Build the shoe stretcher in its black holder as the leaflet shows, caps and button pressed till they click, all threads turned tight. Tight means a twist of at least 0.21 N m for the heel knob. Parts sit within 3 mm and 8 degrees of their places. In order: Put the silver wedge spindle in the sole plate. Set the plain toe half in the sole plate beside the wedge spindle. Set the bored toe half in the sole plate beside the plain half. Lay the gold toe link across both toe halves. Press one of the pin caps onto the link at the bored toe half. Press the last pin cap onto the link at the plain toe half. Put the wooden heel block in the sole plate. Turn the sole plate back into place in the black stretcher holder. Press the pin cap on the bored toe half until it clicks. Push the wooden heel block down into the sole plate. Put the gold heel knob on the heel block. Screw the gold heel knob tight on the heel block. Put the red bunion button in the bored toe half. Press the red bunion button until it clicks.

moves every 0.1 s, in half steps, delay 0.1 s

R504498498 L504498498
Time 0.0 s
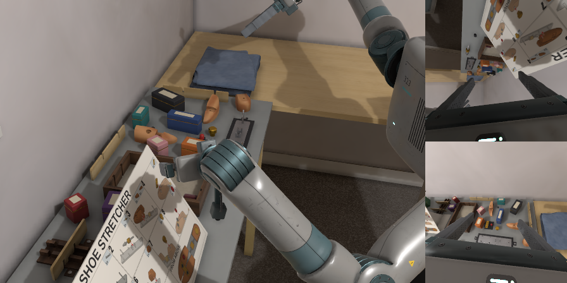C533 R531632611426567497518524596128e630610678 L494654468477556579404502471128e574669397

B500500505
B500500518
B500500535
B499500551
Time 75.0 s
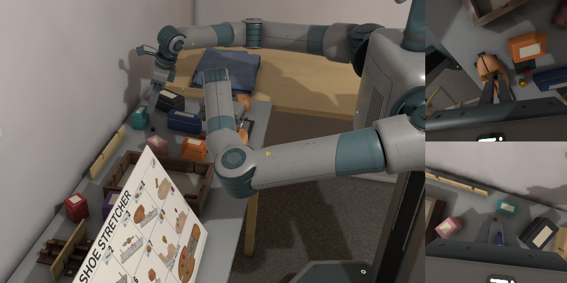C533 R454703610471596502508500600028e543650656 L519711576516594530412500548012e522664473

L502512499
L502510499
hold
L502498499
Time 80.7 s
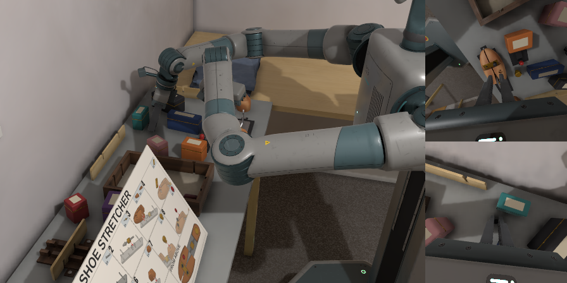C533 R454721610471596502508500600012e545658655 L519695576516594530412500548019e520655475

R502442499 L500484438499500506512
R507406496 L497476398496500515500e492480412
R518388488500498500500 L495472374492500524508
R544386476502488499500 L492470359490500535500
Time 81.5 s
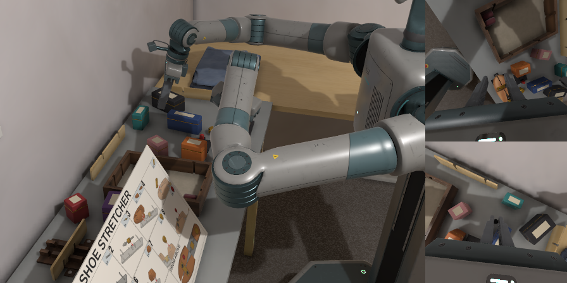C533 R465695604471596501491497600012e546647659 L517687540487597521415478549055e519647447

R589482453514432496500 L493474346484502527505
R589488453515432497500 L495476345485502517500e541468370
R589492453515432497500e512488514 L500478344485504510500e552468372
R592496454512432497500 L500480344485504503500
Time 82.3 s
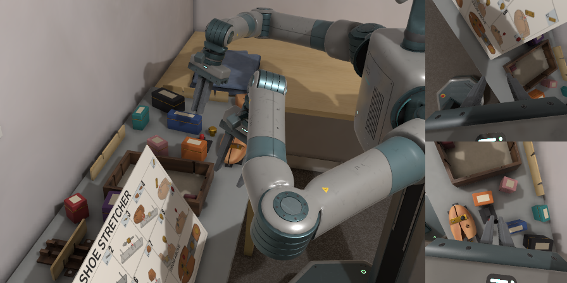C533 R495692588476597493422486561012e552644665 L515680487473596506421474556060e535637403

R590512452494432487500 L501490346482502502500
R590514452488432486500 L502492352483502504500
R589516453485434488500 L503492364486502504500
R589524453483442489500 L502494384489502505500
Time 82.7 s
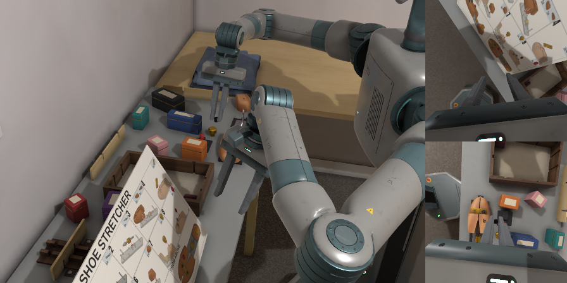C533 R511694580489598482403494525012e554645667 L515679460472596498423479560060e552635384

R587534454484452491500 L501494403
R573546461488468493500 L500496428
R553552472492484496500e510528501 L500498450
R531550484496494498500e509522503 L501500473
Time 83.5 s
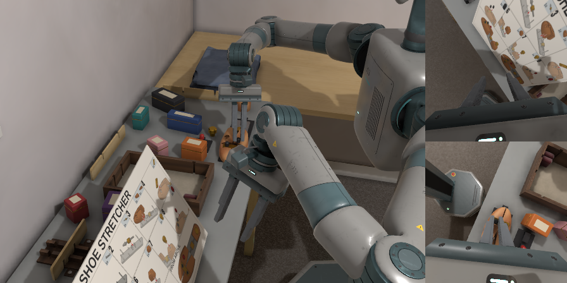C533 R527707571501596471400500497012e558652669 L515678442471595494423480561060e570633371

hold
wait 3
R499500503 L502498503
hold
hold
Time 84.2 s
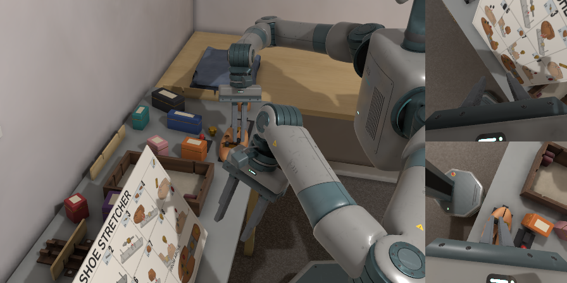C533 R527707571501596471400500497012e558653669 L515678442471595494423480561060e570633371

hold
hold
R503498501
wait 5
R503502501
R504504499497500499500
R504508499
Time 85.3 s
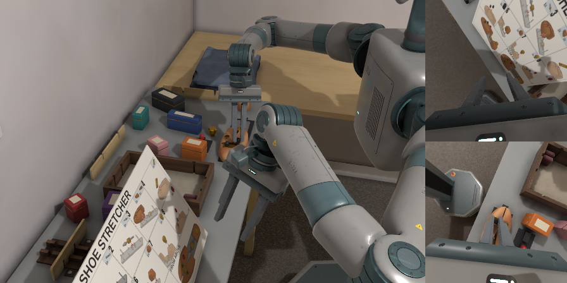C533 R527708571501596471400500497012e559653669 L515678442471595494423480561060e570633371

R504508499
R503510501
R502510499
R500510500
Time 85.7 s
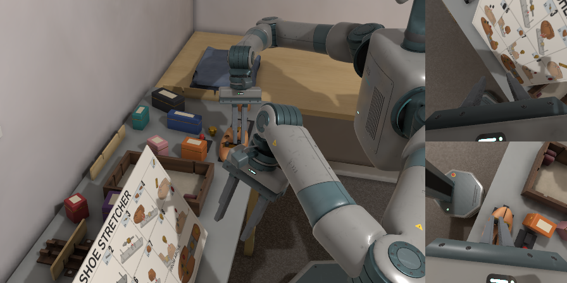C533 R527710571501595470400500497012e560654669 L515678442471595494423480561060e570633371

R502510499
R503510501
R503510501
R503508501
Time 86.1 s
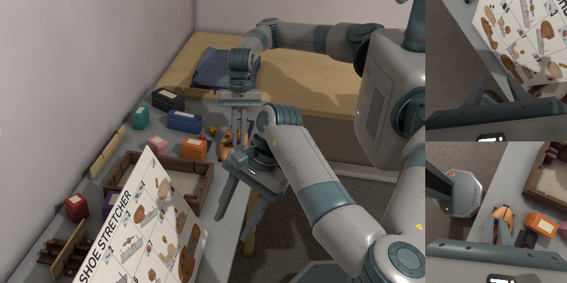C533 R527712571501595470400500497012e560655669 L515678442471595494423480561060e570633371

hold
R503498501
hold
hold
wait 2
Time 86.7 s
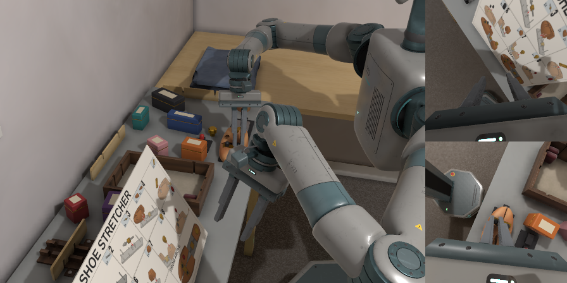C533 R527712571501595470400500497012e560655669 L515678442471595494423480561060e570633371

hold
R502502499
R502506499
R502510499
R503514501
R503516501
R503518501
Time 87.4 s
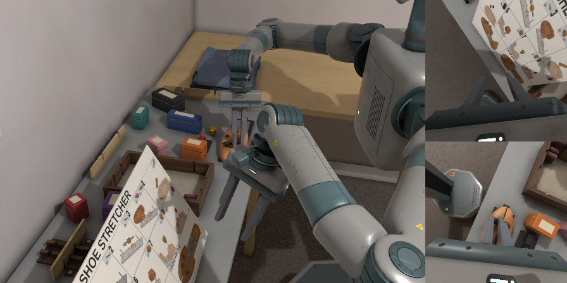C533 R527712571501595470400500497012e560655669 L515678442470595494423480561060e570633371

hold
hold
hold
hold
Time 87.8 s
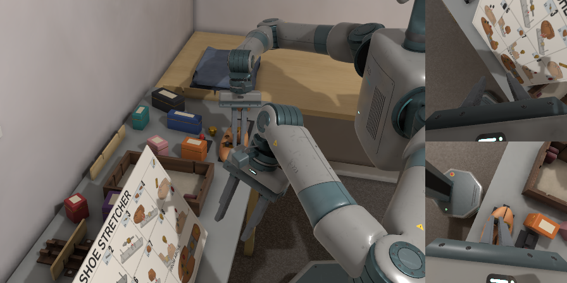C533 R527712571500595470400499497012e560655669 L515678442470595494423480561060e570633371

hold
R503506501
R503498501
R503496501
hold
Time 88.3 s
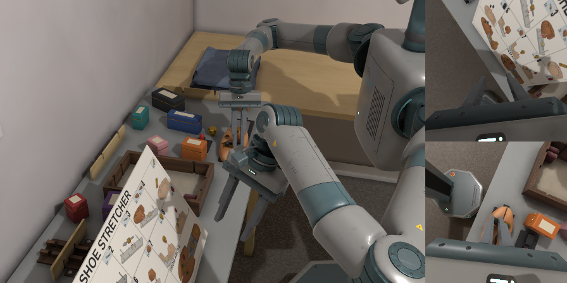C533 R527712571501595470400500497012e560655669 L515679442471595494423480561060e570633371

hold
hold
hold
hold
R502496499498500501510
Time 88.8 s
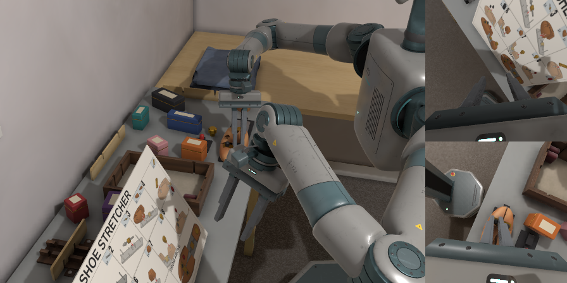C533 R527712571501595470400500497012e560655669 L515678442471595494423480561060e570633371

R502498499498500501507
hold
hold
R501500502
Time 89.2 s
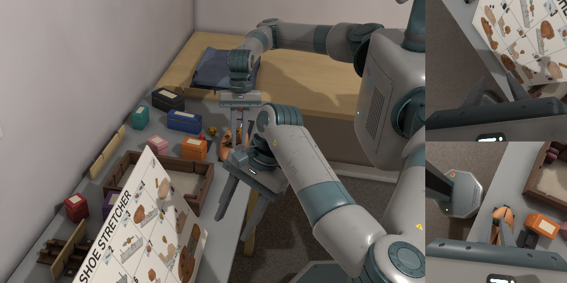C533 R527712571501595469400500497019e560655669 L515678442471595494423480561060e570633371

hold
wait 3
R502472503
R503446508503502501516
R505422533506508501500
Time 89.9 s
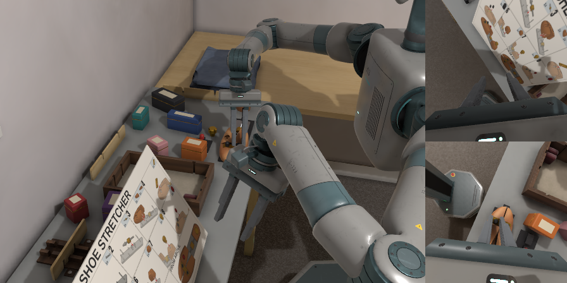C533 R527710572501595469400500497019e561655670 L515678442471595494423480561060e570633371

R508420559510516501521
R509432590516532502500
R510452606521546503514
R510470613523558506500
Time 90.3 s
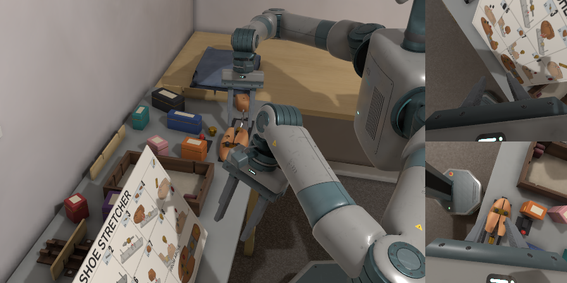C533 R528697585495597478401498513066e567645676 L515678442471595494423480561060e570633371

R509478612523562506515
R509484612521564506500
R509488612515564504505
R513492614510566501500
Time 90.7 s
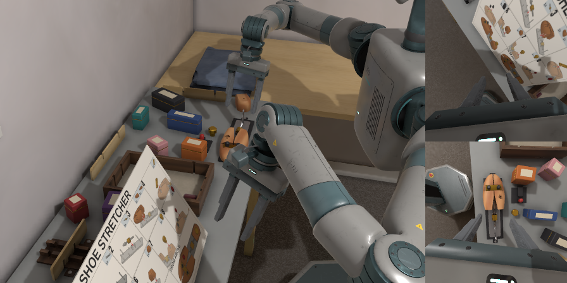C533 R529694602487599492411492544086e576641681 L515678442471595494423480561060e570633371

R514496615506566498500
R516502614500566493500
R518508610498566489500
R519512608496566486500
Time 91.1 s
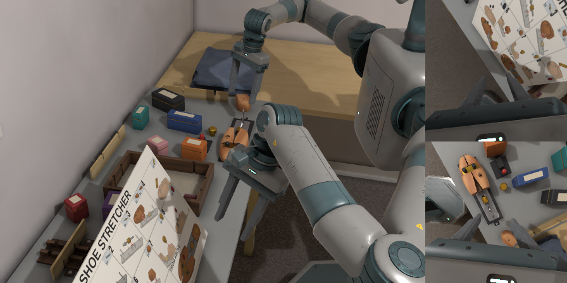C533 R532694624488599499439493579086e596635688 L515678442471595494423480561060e570633371

R519514605497564485500
R517518604497558485500
R516522600498548487500
R515528588501534490500
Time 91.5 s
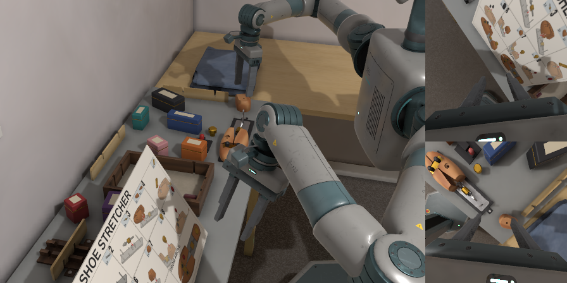C533 R535697640496600500467499594086e605632690 L515678442471595494423480561060e570633371

R513530570501520494500
R509530547
R505526526
R502518511
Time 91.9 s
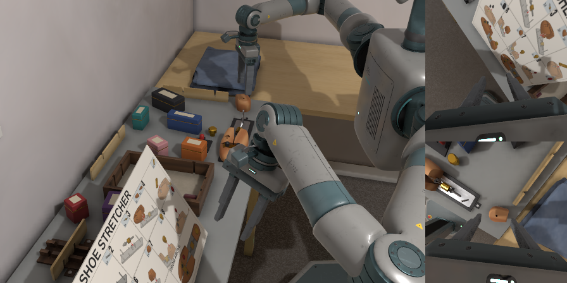C533 R536702652500600500479500598086e611630691 L515678442471595494423480561060e570633371

hold
hold
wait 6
R502498496
hold
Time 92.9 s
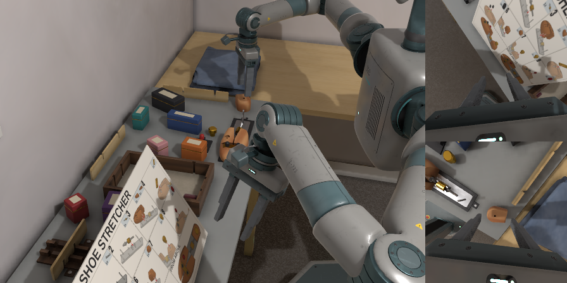C533 R536704653500600500478500598086e612629691 L515678442471595494423480561060e569633371

hold
hold
R501516502500502500500
R501534504500504500500
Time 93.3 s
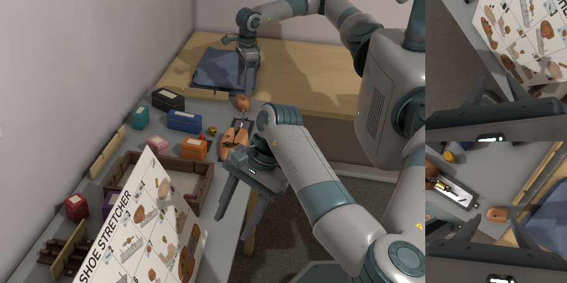C533 R536704652500600500478500598086e612629691 L515678442471595494423480561060e570633371

R501548504
R501548502
R502542499
R503536501
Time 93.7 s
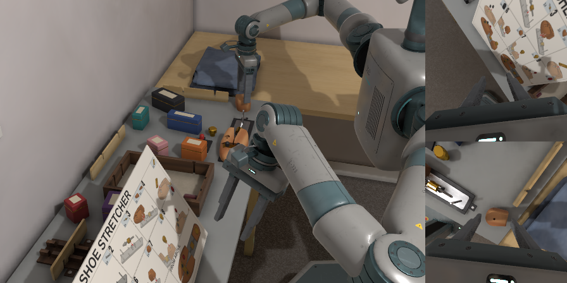C533 R536713653500600500480500598086e611631691 L515678442471595494423480561060e570633371

R503526501
R500520500
R502512499
hold
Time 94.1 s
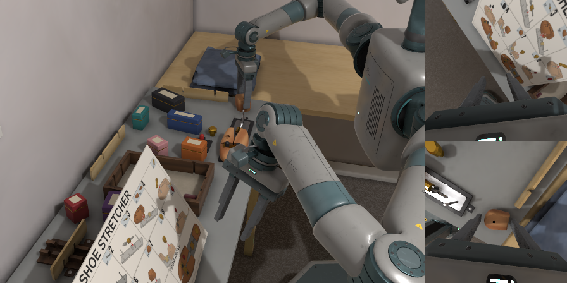C533 R536717653500600500480500598086e610631690 L515678442471595494423480561060e570633371

hold
hold
R502496499500500500460
R502496499500500500460
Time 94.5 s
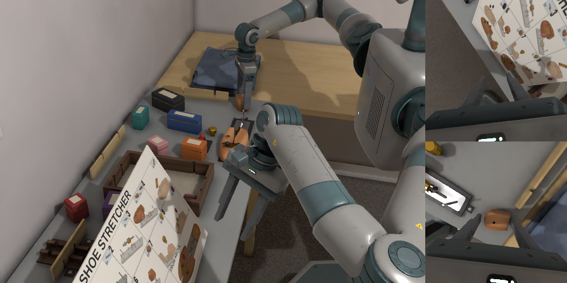C533 R536718653500600500480500598069e610632690 L515678442471595494423480561060e570633371

R502498499500500500460
R502498499501500502490
R502498499501500502490
R502498499500500500490
R502498499500500500500
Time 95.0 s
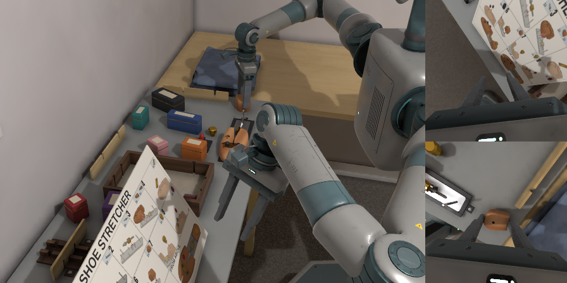C533 R536718653500600500480500598069e610631690 L515678442471595494423480561060e570633371

hold
hold
hold
hold
R502468499
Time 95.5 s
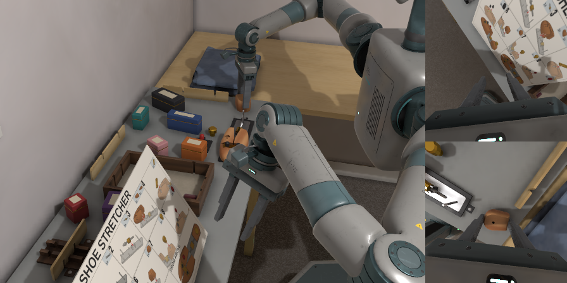C533 R536718653500600500480500598069e610632690 L515678442471595494423480561060e570633371

R502438499
R501402490500498500500
R501388480500492500500
R501404468500472500500
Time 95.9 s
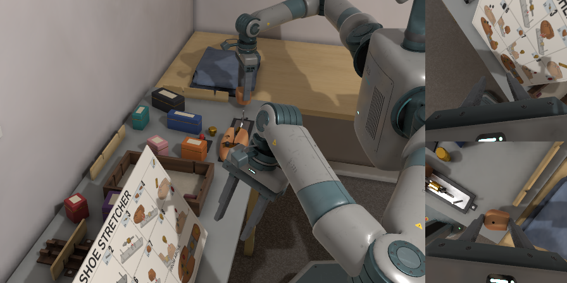C533 R536707652500600500480500598069e612630691 L515678442471595494423480561060e569633371

R499434467500450500500
R501464468500434500500
R500478471500430500500
R501486476500428500500
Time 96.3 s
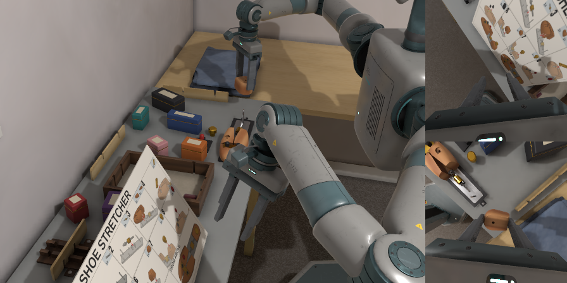C533 R536696646499600500448499585069e609630690 L515678442471595494423480561060e569633371

R501490476502428499500
R501492476502428499500
R499492474500430500500
R499494474499430498500
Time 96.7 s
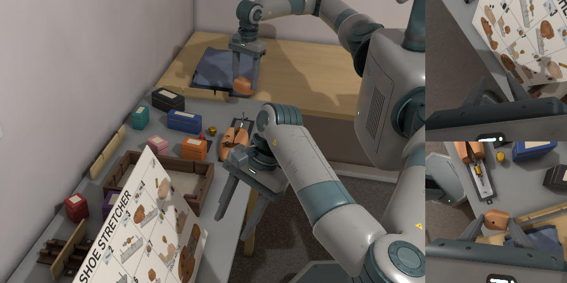C533 R536694643500600501420499560069e607631690 L515678442471595494423480561060e569633371

R499496474499430498500
R499496474500428500500e477504498
R499496474500428500500e479500497 Le499498498
R501496473500428500500
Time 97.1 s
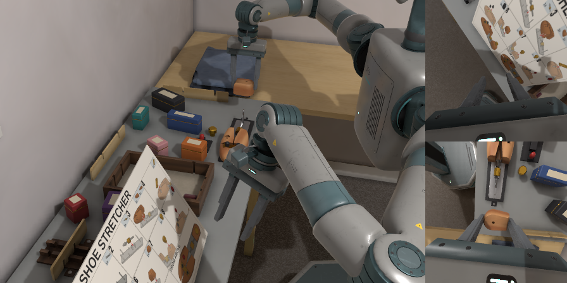C533 R535694638500600500402500521069e603633690 L515678442471595494423480561060e570633371

R501498473500428500500
R499498474500428500500
R501498476500430500500
R501498476500430500500
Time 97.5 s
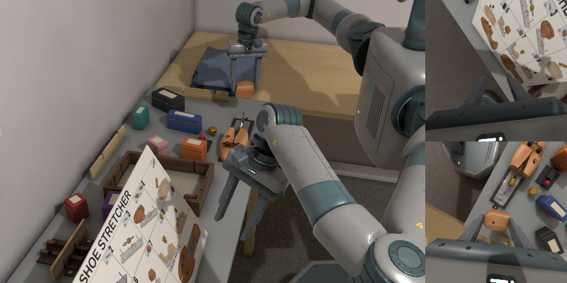C533 R535694634500600500403500477069e600633689 L515678442471595494423480561060e570633371

R501498476500428500500
R499500474500428500500
R499500474500428500500
R499502474500428500500e476504497
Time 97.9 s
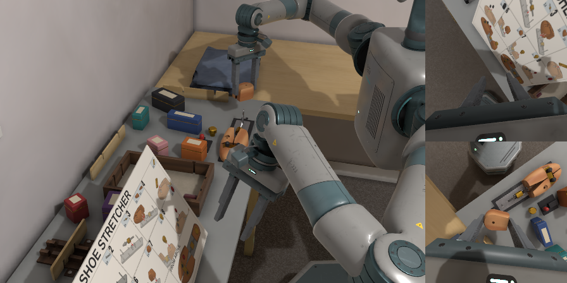C533 R535694630500600500421500439069e596634688 L515678442471595494423480561060e570633371

R499502474500430500500
R501502473500432500500
R501502473500438500500
R500508471500446500500
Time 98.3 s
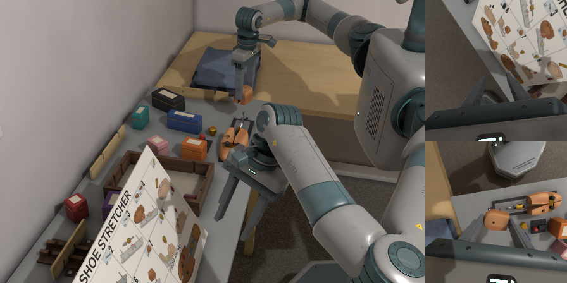C533 R534695625500600500453500412069e592635687 L515678442471595494423480561060e570633371

R500512471500456500500
R501520476500472500500
R502522482
R502518489498496501500
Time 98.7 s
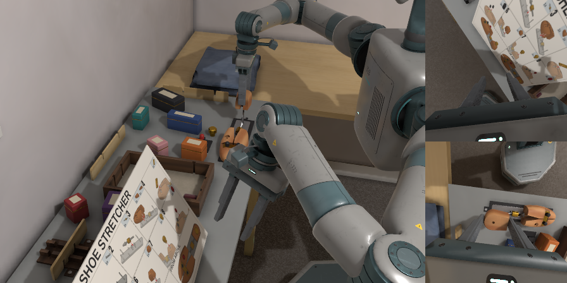C533 R534697621500600500476500403069e588637686 L515678442471595494423480561060e570633371

hold
hold
hold
hold
hold
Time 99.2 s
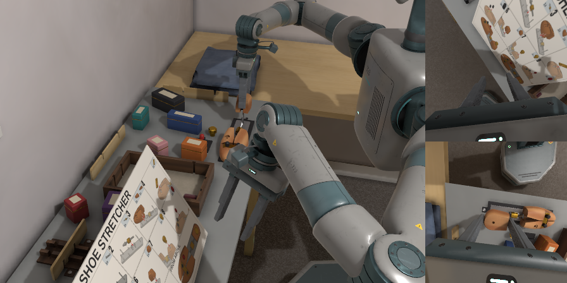C533 R534699620500600500477500403069e588638686 L515678442471595494423480561060e570633371

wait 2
R502500499503498501500
R502504499
R502508499
R503512501
R503512501
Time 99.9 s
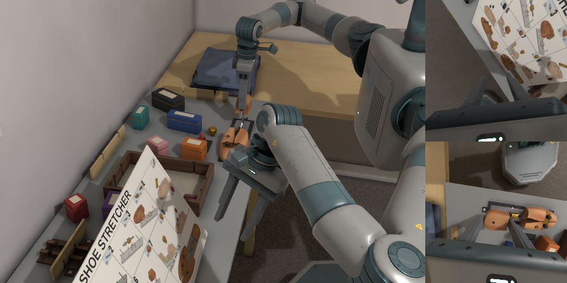C533 R534701620500600501477501403069e587639685 L515678442471595494423480561060e570633371

R503512501
R502512499
R502512499
R502512499
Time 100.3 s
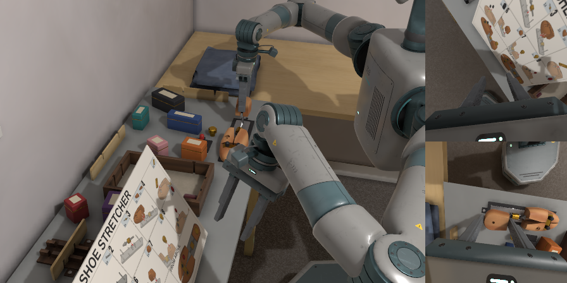C533 R534703620500600501477501403069e587639685 L515678442471595494423480561060e570633371

R502510499
R503510501
R503512501
R503512501
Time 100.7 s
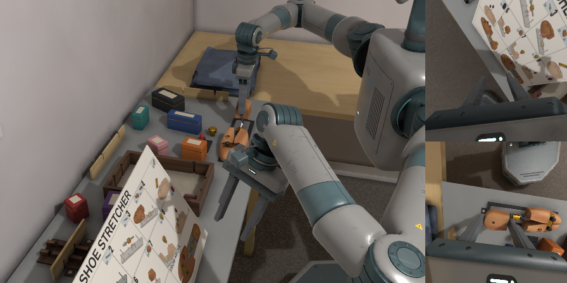C533 R534705620500600501477501403069e587640685 L515678442471595494423480561060e570633371

R502512499
R502512499501500502500
R500512500
R502512499
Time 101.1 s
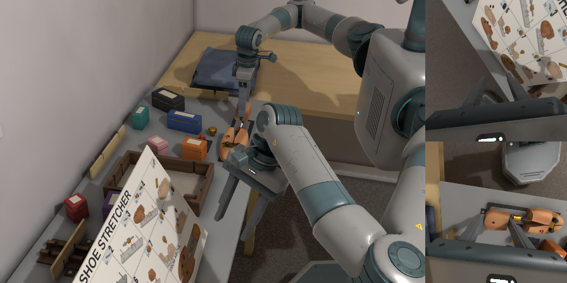C533 R534708620500600501477501403069e588641685 L515678442471595494423480561060e570633371

R502510499
R502512499
R502512499
R503512501
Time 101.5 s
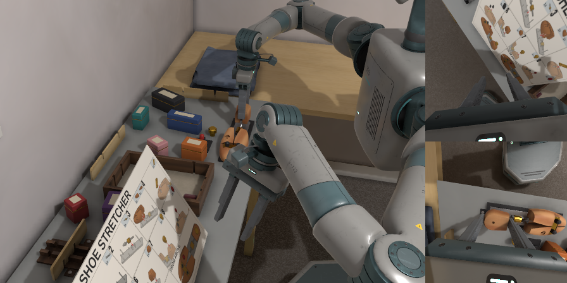C533 R534710620499600501477501403069e588641685 L515678442471595494423480561060e570633371

R503510501
R503510501
R502512499
R500512500
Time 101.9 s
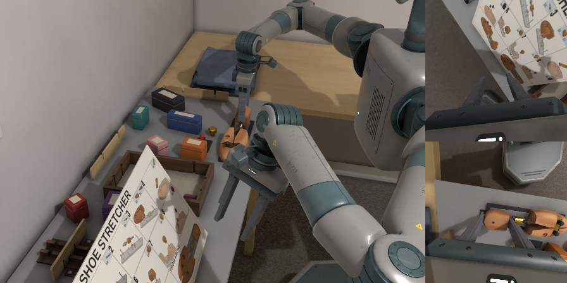C533 R534712620499600501477501403069e588642685 L515678442471595494423480561060e570633371

R500512500
R500512500
R502512499
R502508499
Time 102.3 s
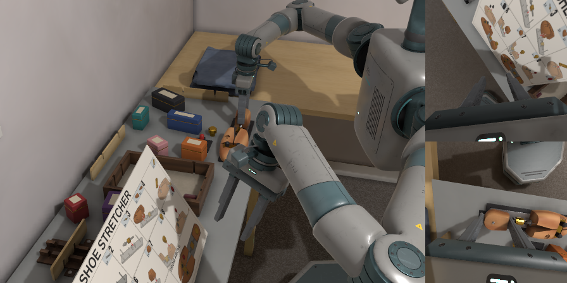C533 R534715620499600501478501403069e588643685 L515678442471595494423480561060e570633371

R503504501
R502498499
hold
hold
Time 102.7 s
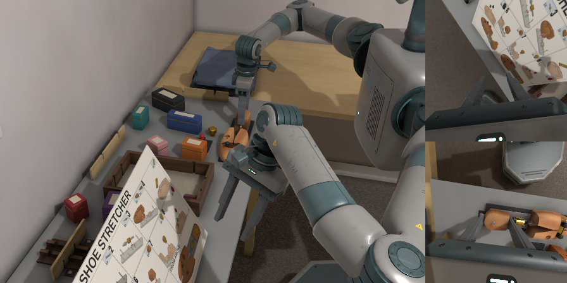C533 R534716620499600501477501403069e588643685 L515678442471595494423480561060e570633371

hold
R501498502
hold
R501498502500500500510
R503498501500500500508
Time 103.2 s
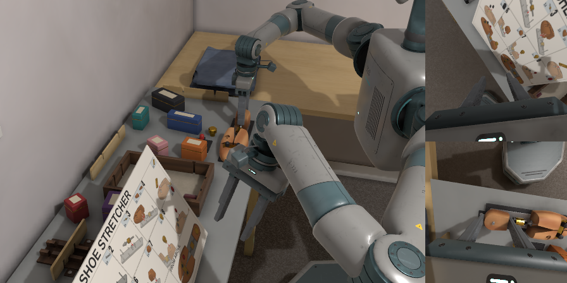C533 R534716620499600501478501403077e588643685 L515678442471595494423480561060e570633371

hold
hold
R502498499
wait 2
R502474499
R498448497500498500487
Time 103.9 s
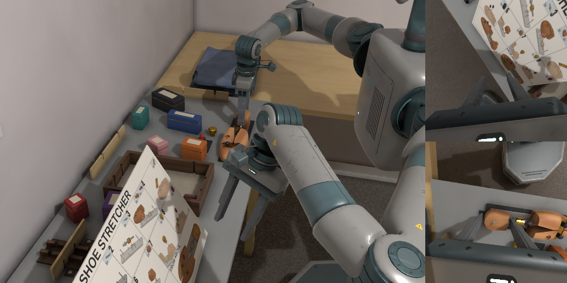C533 R534716620499600501478501403077e588643685 L515678442471595494423480561060e570633371

R482422488500494500500
R462416475500486500478
R430430456500470500500
R406452438498456501500
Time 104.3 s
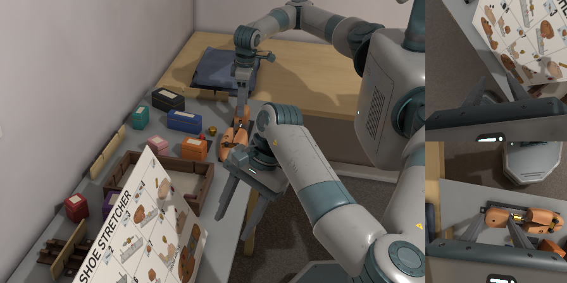C533 R531704620500600502482502402066e581642683 L515678443470595494423480561060e569633371

R396480420494448502500
R400502408489450502500
R416522400487460502500
R514498493500506500500 L499504488 B500500500
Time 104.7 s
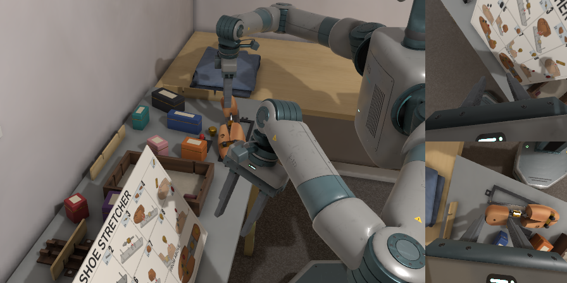C533 R517697618501600509504508400065e567643676 L515678445470595494424480562060e569633372

hold
hold
hold
hold
